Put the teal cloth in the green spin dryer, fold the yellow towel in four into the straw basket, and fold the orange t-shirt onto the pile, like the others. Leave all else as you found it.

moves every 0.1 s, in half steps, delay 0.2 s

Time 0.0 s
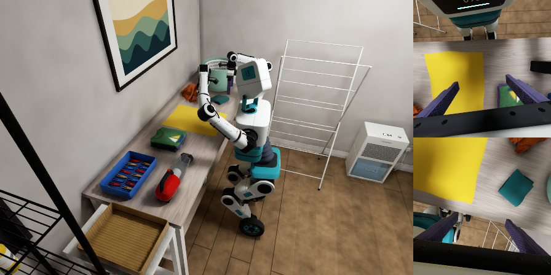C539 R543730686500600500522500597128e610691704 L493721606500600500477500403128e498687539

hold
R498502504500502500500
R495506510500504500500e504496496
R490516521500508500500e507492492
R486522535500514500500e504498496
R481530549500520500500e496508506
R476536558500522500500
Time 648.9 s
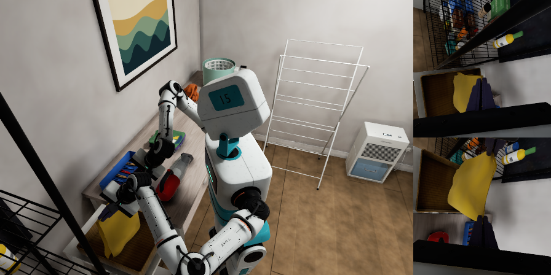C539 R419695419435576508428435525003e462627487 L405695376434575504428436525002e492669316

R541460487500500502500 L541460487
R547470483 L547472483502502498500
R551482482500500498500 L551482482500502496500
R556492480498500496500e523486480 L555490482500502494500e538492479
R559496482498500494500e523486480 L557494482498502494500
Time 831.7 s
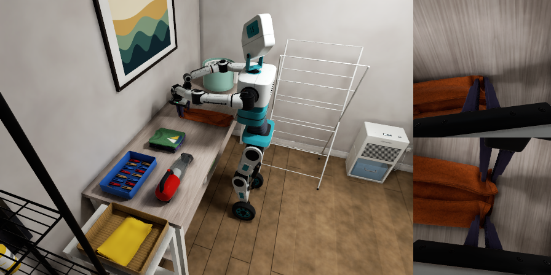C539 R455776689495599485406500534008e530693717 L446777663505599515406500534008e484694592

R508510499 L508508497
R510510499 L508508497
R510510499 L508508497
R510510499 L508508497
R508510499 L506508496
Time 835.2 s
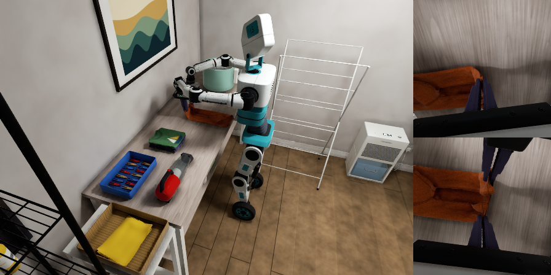C539 R466760686500599484406506533004e534685725 L456760659511599512406506534006e481685583

R517474493 L517474493500500502497
R519468493 L521468491e497476482
R521466493e513476515 L521466491e501474480
R523466494500500500500e515474515 L521466491e501474480
R523466494e517478515 L521468491
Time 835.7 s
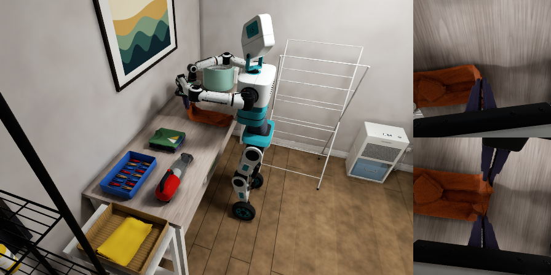C539 R470753684500599484406505533004e537681729 L461753657510599512406505534004e480680579

R523468494500500500500e513484513 L523468492500500500500
R523470494e515482513 L523468492
R525470492500500502500 L525470490502500502500
R527470490 L527470490
R527472490500500502500 L527472490500500502500
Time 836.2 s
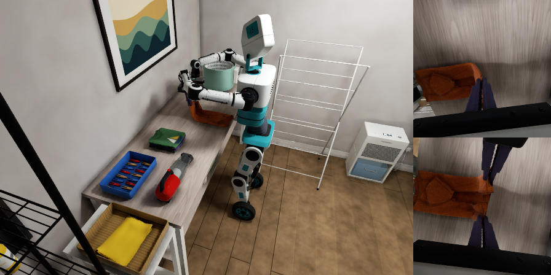C539 R476745682498599484406504533004e541675733 L467745655509599513406504534004e480674573

R527474490502500504500 L527472490500500504500
R527474492 L527474492
R525476492502500502500 L523476492502500502500
R516482495 L517484493
R510490497 L510490497
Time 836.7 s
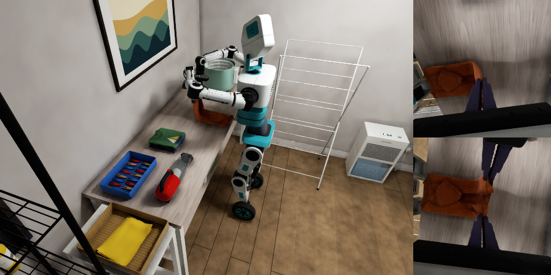C539 R483737680495599485406500534004e546671736 L474737652506599514406500534004e481670568

R504496498500500500500
L500498500500500502500
R500500500
hold
hold
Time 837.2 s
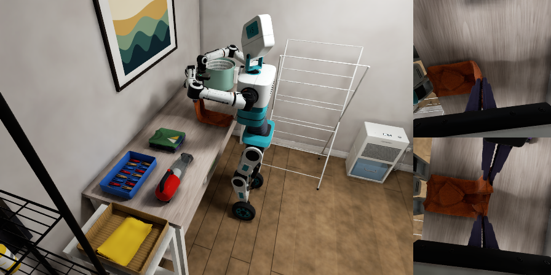C539 R485736679495599485406500534004e547671737 L475736652505599515406499534004e481669567

B493500500
B479500500
L504498498 B464500500
B453500500
B448500500
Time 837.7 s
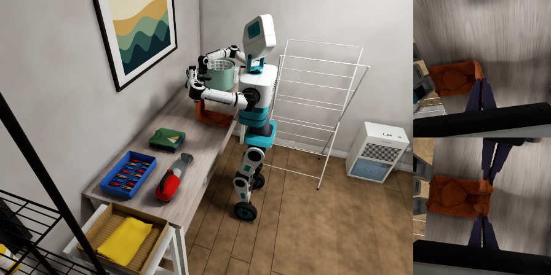C539 R495736676495599485406500534004e554671734 L485736648505599515406500534004e489669565

B450500500
B458500500
B472500500
B489500500
hold
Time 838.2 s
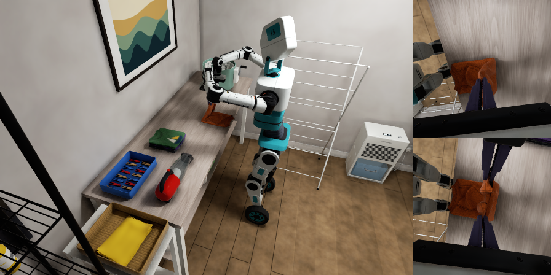C539 R516736668494599485406499534004e577671726 L506735641504599515406499534004e511669556

hold
hold
hold
hold
hold
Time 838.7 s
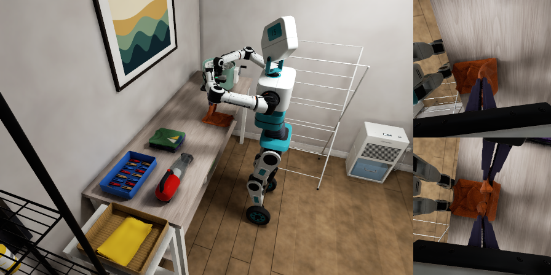C539 R515736668495599485406500534004e577671726 L505736641505599515406499534004e511669556

R504504498500500500514 L502504498500500500515
R508506497500500500497 L508506497500500500497
R514512497500500502500 L516514495500500502500
R520518495 L521520493
R527522492502500502500 L525522490502500502500
